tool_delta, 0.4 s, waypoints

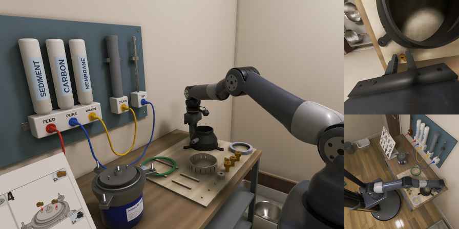R 96 430 1030, 0 100 0, -53 0 -85, 24. Base. Camera 457, -1 29 96, 100 4 0

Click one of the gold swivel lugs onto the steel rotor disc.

R500500502500500500500 B500500500
